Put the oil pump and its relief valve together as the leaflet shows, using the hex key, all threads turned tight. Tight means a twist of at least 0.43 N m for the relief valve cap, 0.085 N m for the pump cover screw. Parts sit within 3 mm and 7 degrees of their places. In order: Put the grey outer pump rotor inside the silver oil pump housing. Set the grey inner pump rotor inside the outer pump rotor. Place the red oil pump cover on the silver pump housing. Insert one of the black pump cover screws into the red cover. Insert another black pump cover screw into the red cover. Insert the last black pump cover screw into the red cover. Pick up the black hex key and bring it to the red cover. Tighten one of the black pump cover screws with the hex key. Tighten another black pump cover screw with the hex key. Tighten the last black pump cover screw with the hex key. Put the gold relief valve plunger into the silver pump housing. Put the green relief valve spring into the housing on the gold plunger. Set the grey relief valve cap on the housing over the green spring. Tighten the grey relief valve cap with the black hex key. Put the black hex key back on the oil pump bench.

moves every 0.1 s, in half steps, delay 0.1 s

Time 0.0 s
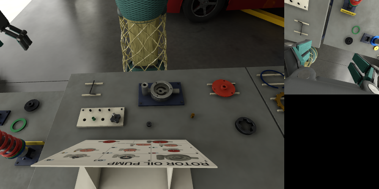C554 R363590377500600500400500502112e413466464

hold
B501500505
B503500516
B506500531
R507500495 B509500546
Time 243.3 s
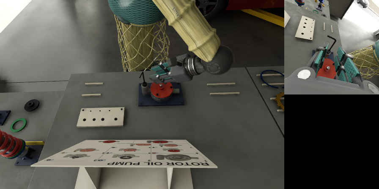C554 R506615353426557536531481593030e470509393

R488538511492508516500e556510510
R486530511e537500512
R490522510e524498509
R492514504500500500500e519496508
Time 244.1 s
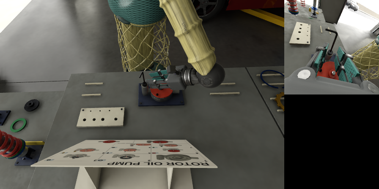C554 R502625356422549538539491592030e488512396

hold
R497500503501500498488e503494505
R493498505500498497500e507486511
R487498507501498496500e507482513
R482498509503498497500e506482512
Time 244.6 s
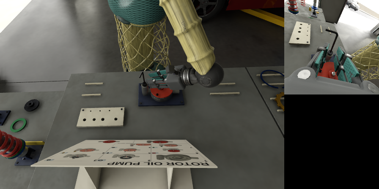C554 R501625356422550538538490592019e488510397

R482498509e507484511
R484500507e511486512
R488500506e516488513
R495498503e516490513
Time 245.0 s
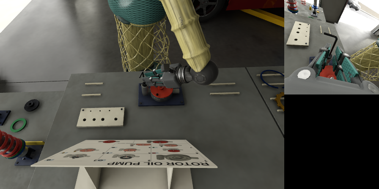C554 R497625358423551538537488592018e490507400

Re511494509
hold
hold
R499500502500500500482
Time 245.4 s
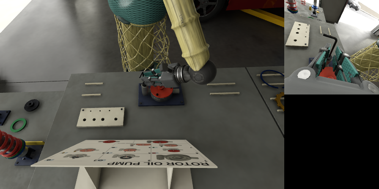C554 R497624358423551538537488592018e493506401

Re514496509
hold
hold
R502498501e509496508
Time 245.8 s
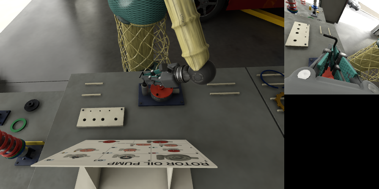C554 R496624358423551538537488592005e494505402

R500494500e518494512
R500484500501500498500e513488513
R499474502e498480512
R486470504508496491500e469470506
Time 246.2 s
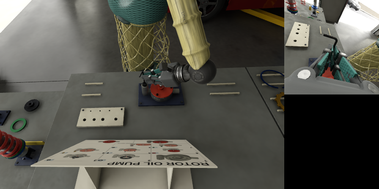C554 R496623358423551538537488592005e497504404

R465470508519490480500e429460499
R439476512532484464500e411450502
R416490517543476447500e415442513
R408500521546470440500e423442522
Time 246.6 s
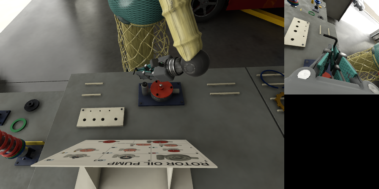C554 R489617360429558540527470592005e484495405

R407508522543466437500e431452521
R406518521540464438500e435462520
R404526520536464437500e433472513
R405532518530462437500e431480506
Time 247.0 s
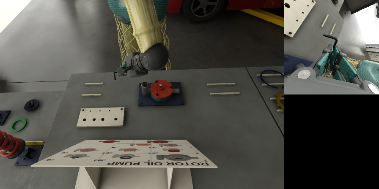C554 R468619365449573546482438577005e468485409

R411534518524460439500e431486503
R412534519519458438500e428494500
R414534517516456439500e422498501
R412534519512456438500e416504499
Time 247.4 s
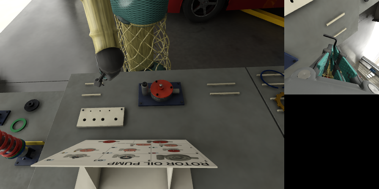C554 R450626369470581550439443555005e452482410

R414538517508456439500e412510498
R421542518504458444500e410520494
R432546517502464450500e415528490
R453550511501474464500e427536485
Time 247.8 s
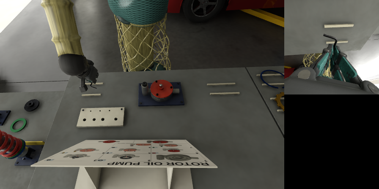C554 R429636373496586550404483522005e432484409

R473550504500486482500e448538481
R490544502499494494500e474532481
R499528502e493520487
R503514503e501510493
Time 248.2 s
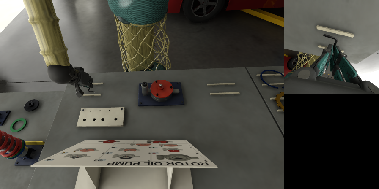C554 R422647374505586551400500509005e420492405

R502504501e500504497
R502500501e501500498
hold
hold
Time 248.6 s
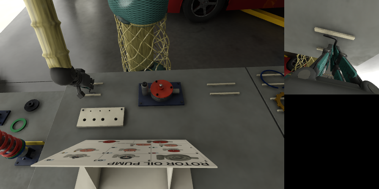C554 R422649375505586550400500509005e420494404

R501500498
R498502499
R498504499
R500506500
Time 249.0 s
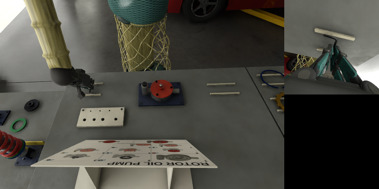C554 R422649374505586550400500509005e420494404

R499508502
R500506503
hold
R502502501
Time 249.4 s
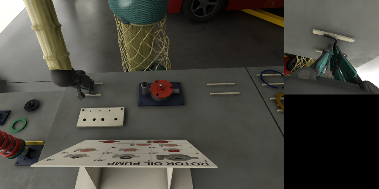C554 R421651374505586550400500509005e420495403

hold
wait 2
R500498500500500500524
hold
hold
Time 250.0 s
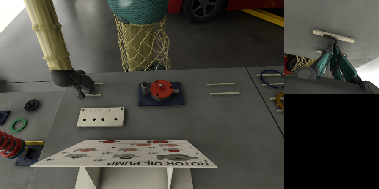C554 R421651374505586550400500509005e420495403

hold
hold
hold
hold
hold
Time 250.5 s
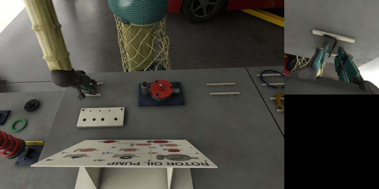C554 R421651374505586550400500509030e420495403

R502496501
R502490501
R502478501
R502462501
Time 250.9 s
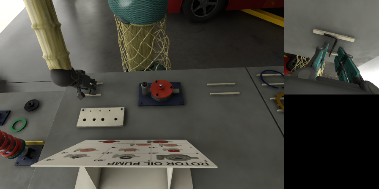C554 R421650374505586550400500509030e420495403

R502446501
R500432500
R500424500
R502422501
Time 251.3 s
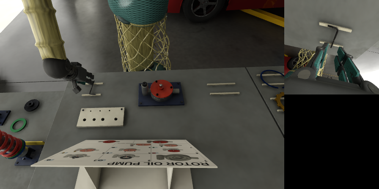C554 R421637374505587550400500509030e421487409

R502432501
R502452501
R500474500
R500490500
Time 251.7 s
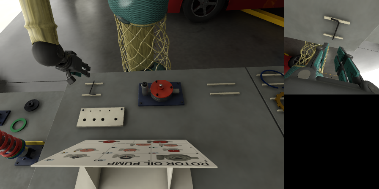C554 R422624374505587550400500509030e422478417

hold
hold
hold
hold
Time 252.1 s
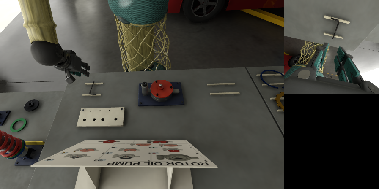C554 R421624374505586550400500509030e422478418

hold
hold
hold
hold
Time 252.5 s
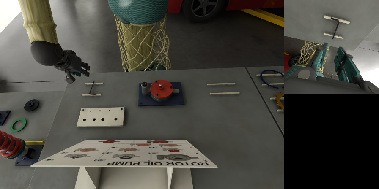C554 R421624374505586550400500509030e422478418

hold
hold
hold
hold
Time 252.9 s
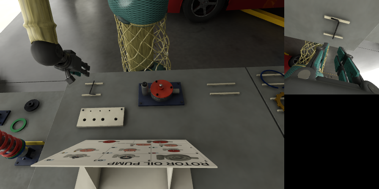C554 R421624374505586550400500509030e422478418

done
